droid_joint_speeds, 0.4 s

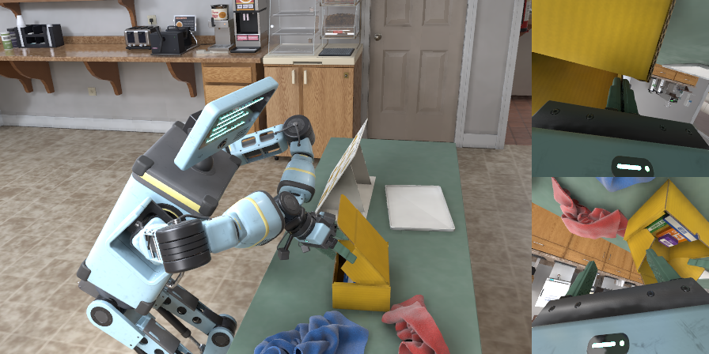R joints 166 52 -122 125 -109 55 35, 559 -205 205, 69 17 -70, -57 73 -38, 85. L joints 144 14 -127 119 -156 86 130, 589 67 105, 95 3 -33, -4 100 -4, 2. Torso joints 304. Base. Camera 608 -1392 952, -18 90 -40, 98 17 -5

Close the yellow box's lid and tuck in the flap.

[-0.42, -0.47, 0.79, -1.08, 1.00, 0.83, -1.89, 0.22, 0.00, 0.00, 0.00, 0.00, 0.00, 0.00, 0.00, 0.97, -0.001, 0.000, 0.000, 0.000]
